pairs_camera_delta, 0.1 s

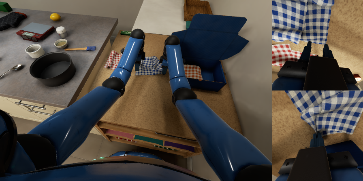R 194 -131 828, 0 56 83, 32 -78 53, 2. L 11 -163 824, 1 56 83, -13 82 -55, 39. Base. Head 7 56. Camera 643, 0 -56 -83

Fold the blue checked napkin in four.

R: grip=+3 | L: position x=+0 y=+1 z=+1 rotation rx=+0.0 ry=-0.3 rz=-0.4 | base forward=+0 left=+0 turn_left=+0.0
